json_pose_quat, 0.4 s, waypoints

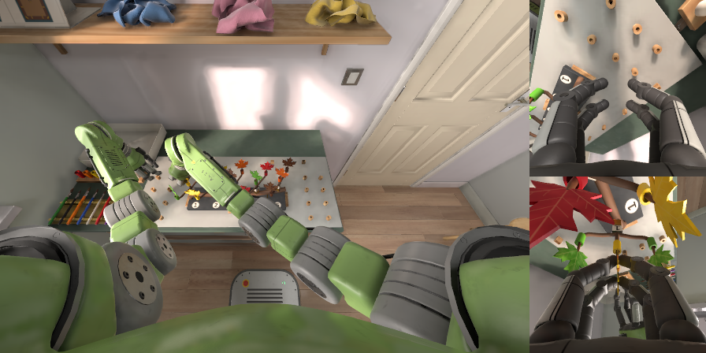R 497 339 1021, 20 40 -90, -89 45 0, 0, tips 18 -6 146, 18 8 146, -18 6 147, -18 -7 147. L 549 496 984, 12 -17 -98, 81 59 0, 27, tips 19 21 147, 18 -22 147, -18 -21 147, -18 21 147. Base. Head 0 57. Camera 104 4 1632, 54 0 -84, 0 -100 0
{"right": {"position": [0.497, 0.339, 1.021], "rotation": [0.193, -0.511, 0.829, 0.119], "gripper": 0.000, "thumb": [0.018, -0.006, 0.146], "index": [0.018, 0.008, 0.146], "middle": [-0.018, 0.006, 0.147], "ring": [-0.018, -0.007, 0.147]}, "left": {"position": [0.549, 0.496, 0.984], "rotation": [0.093, 0.453, 0.886, -0.047], "gripper": 0.027, "thumb": [0.019, 0.021, 0.147], "index": [0.018, -0.022, 0.147], "middle": [-0.018, -0.021, 0.147], "ring": [-0.018, 0.021, 0.147]}, "base": [0.000, 0.000, 0.000], "head": [0.000, 0.995]}

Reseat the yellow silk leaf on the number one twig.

{"right": {"gripper": 0.003, "thumb": [0.018, -0.009, 0.147], "index": [0.018, 0.010, 0.146], "middle": [-0.018, 0.009, 0.147], "ring": [-0.018, -0.009, 0.147]}, "left": {"position": [0.549, 0.496, 0.983], "rotation": [0.092, 0.453, 0.886, -0.046], "ring": [-0.018, 0.022, 0.147]}, "head": [-0.001, 0.996]}
